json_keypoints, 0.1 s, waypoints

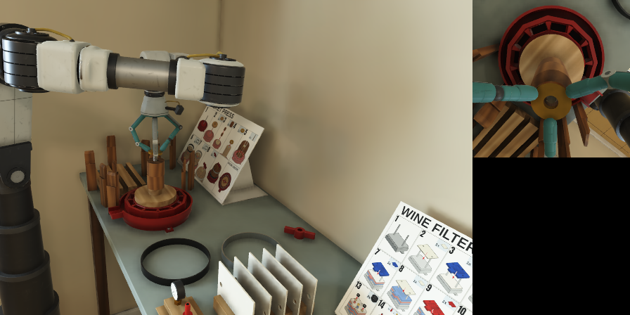R 386 -127 193, 0 0 -100, -99 13 0, 35, tips 0 -23 166, 22 12 167, -22 11 167. Base. Camera -320 -1073 674, 70 61 -37, 67 -74 6
{"arm": {"points": [385.9, -126.8, 312.6, 412.8, -130.0, 192.5, 358.2, -123.0, 192.7], "thumb": [0.0, -22.5, 165.8], "index": [21.8, 11.5, 166.8], "middle": [-22.0, 11.2, 166.9]}, "base": [0.0, 0.0, 0.000]}

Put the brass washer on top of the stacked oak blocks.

{"arm": {"points": [385.5, -127.5, 303.1, 404.9, -129.6, 183.0, 365.2, -124.0, 183.2], "thumb": [0.0, -19.8, 164.4], "index": [15.1, 9.0, 163.9], "middle": [-15.0, 8.8, 164.1]}, "base": [-0.2, 0.1, 0.000]}
